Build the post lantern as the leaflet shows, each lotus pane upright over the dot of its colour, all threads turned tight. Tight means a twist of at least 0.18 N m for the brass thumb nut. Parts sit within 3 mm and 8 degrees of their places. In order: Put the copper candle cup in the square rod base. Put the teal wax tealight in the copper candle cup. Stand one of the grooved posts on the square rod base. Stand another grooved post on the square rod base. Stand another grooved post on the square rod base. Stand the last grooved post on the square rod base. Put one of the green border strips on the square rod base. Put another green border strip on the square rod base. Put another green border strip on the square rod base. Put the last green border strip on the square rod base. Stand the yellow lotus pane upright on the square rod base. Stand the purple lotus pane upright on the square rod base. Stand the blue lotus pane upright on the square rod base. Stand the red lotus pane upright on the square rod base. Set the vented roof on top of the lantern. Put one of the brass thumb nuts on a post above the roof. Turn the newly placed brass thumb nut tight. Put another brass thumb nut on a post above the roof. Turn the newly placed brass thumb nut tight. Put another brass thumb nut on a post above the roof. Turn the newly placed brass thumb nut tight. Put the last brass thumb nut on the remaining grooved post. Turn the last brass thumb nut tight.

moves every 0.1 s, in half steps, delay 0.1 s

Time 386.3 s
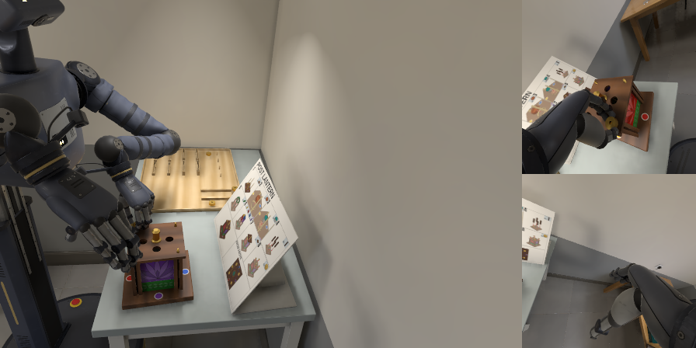C530 R447601353500600500596500473096t515488623i521606624m504606625r487607622l472604602e361587320 L428662440499600500417499556018t515469624i523437625m506437624r490460561l479460555e431639528

L501500502498604501500
L500500500498606501500r500499498l500499498
L500500500498604501500e529426532
L499500498498602501500e544398509
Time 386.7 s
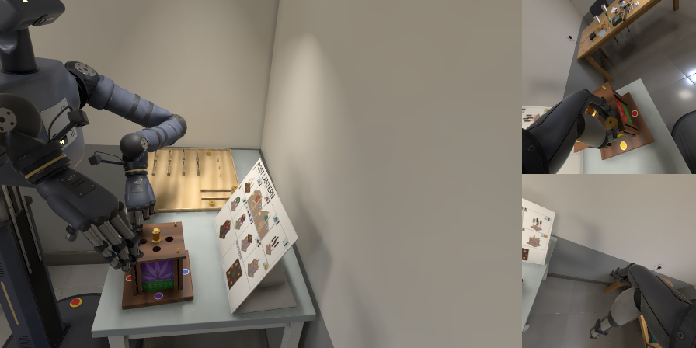C530 R447601354500600500596500473096t515488623i521606624m504606625r487607622l472604602e361587320 L428663440500600501473499596017t516469624i524437625m506437625r490460558l479460553e434628542

L500500500497596503500t500485495r499499499l500499498e540410486
L500500500499590502500
L500500500498594501500
L499500498498602501500r500499499
